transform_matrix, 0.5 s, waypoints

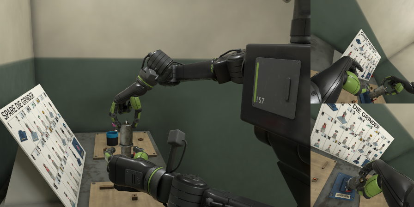R 435 -265 157, -1 0 -100, 92 -40 -1, 32, tips 15 22 124, 24 69 125, 6 69 125, -10 40 62, -21 39 56. L 499 -25 162, -18 -98 0, -98 18 0, 25, tips 15 -19 124, 15 -74 125, 7 -43 74, -10 -40 66, -21 -39 59. Base. Camera 651 616 415, -33 -92 -20, -94 33 2
right matrix: 0.395 0.919 -0.008 0.435 0.919 -0.395 -0.002 -0.265 -0.005 -0.006 -1.000 0.157; gripper: 0.032; thumb: 0.015 0.022 0.124; index: 0.024 0.069 0.125; middle: 0.006 0.069 0.125; ring: -0.010 0.040 0.062; little: -0.021 0.039 0.056
left matrix: 0.002 -0.983 -0.184 0.499 0.002 0.184 -0.983 -0.025 1.000 0.002 0.003 0.162; gripper: 0.025; thumb: 0.015 -0.019 0.124; index: 0.015 -0.074 0.125; middle: 0.007 -0.043 0.074; ring: -0.010 -0.040 0.066; little: -0.021 -0.039 0.059
base: 0.000 0.000 0.000

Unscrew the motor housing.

right matrix: -0.462 0.887 -0.014 0.435 0.887 0.462 -0.001 -0.266 0.006 -0.013 -1.000 0.157; gripper: 0.017; thumb: 0.016 0.042 0.119; index: 0.022 0.058 0.123; middle: 0.006 0.060 0.122; ring: -0.010 0.041 0.058; little: -0.021 0.040 0.053
left matrix: 0.002 -0.983 -0.184 0.498 0.002 0.184 -0.983 -0.026 1.000 0.002 0.003 0.162; gripper: 0.024; index: 0.015 -0.075 0.126
